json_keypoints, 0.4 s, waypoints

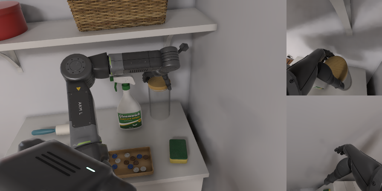R 319 -50 324, 36 92 -16, 86 -39 -32, 96, tips 15 -12 123, 21 106 124, 4 106 125, -13 107 122, -28 104 102. L 283 675 182, 19 25 -95, 60 -80 -9, 95, tips 15 11 123, 21 -99 126, 4 -100 126, -13 -95 122, -28 -95 106. Camera 164 -116 661, 4 82 -57, 99 -10 -6
{"right": {"points": [275.6, -160.0, 342.8, 268.8, -26.9, 342.0, 368.9, -72.6, 305.4], "thumb": [14.9, -12.0, 123.1], "index": [21.1, 105.6, 124.2], "middle": [3.9, 106.3, 125.3], "ring": [-12.6, 106.7, 121.6], "little": [-28.2, 104.3, 102.2]}, "left": {"points": [259.9, 644.6, 295.4, 317.1, 629.0, 176.2, 248.2, 720.8, 186.8], "thumb": [14.9, 11.0, 123.1], "index": [20.8, -98.9, 125.5], "middle": [3.6, -99.8, 125.6], "ring": [-12.8, -95.1, 121.8], "little": [-27.6, -95.4, 106.5]}}

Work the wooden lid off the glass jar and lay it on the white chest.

{"right": {"points": [275.3, -160.1, 342.7, 268.6, -27.0, 342.0, 368.7, -72.6, 305.4]}, "left": {"points": [260.1, 644.5, 308.3, 312.7, 635.0, 189.9, 253.2, 714.3, 199.0], "thumb": [14.9, -20.0, 126.1], "index": [20.8, -79.9, 127.5], "middle": [4.6, -89.8, 125.6], "ring": [-12.5, -91.1, 122.3], "little": [-27.6, -95.4, 106.4]}}
